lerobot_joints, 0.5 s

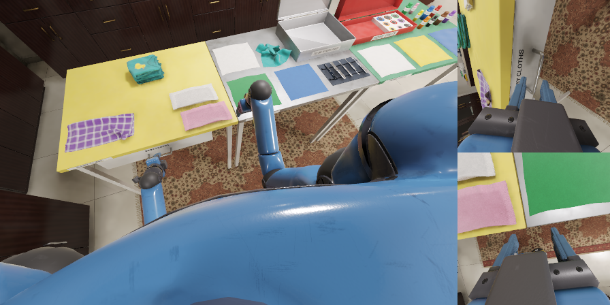R joints 6 9 115 2 -103 -5, 523 -253 913, 37 0 -93, 0 -100 0, 69. L joints 0 -17 106 0 -43 -90, 481 213 780, 74 0 -67, -67 0 -74, 31. Torso joints 653. Base. Camera 63 -19 1560, 40 -13 -91, -31 -95 0
{"right_j1.pos": 5.7, "right_j2.pos": 9.0, "right_j3.pos": 114.6, "right_j4.pos": 2.1, "right_j5.pos": -102.6, "right_j6.pos": -4.8, "right_grip.pos": 73, "left_j1.pos": -0.5, "left_j2.pos": -16.6, "left_j3.pos": 106.4, "left_j4.pos": -0.2, "left_j5.pos": -42.8, "left_j6.pos": -89.5, "left_grip.pos": 33, "t1.pos": 653.1, "forward.pos": 0.0, "left.pos": 0.0, "turn_left.pos": 0.0}

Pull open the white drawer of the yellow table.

{"right_j1.pos": 5.7, "right_j2.pos": 9.0, "right_j3.pos": 114.6, "right_j4.pos": 2.1, "right_j5.pos": -102.6, "right_j6.pos": -4.8, "right_grip.pos": 73, "left_j1.pos": 0.2, "left_j2.pos": -11.4, "left_j3.pos": 95.2, "left_j4.pos": 0.6, "left_j5.pos": -36.7, "left_j6.pos": -90.7, "left_grip.pos": 33, "t1.pos": 653.1, "forward.pos": 0.0, "left.pos": -0.1, "turn_left.pos": 0.0}
